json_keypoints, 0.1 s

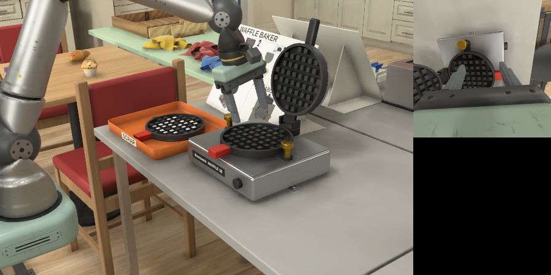R 511 -266 201, 20 -11 -97, -98 2 -21, 70. Camera -157 -1135 607, 49 78 -40, 83 -55 -4
{"arm": {"points": [486.8, -252.7, 317.9, 554.8, -267.2, 210.4, 467.2, -265.6, 192.0]}}

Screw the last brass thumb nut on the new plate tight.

{"arm": {"points": [442.2, -226.3, 336.6, 518.2, -235.4, 233.8, 434.0, -257.2, 212.5]}}
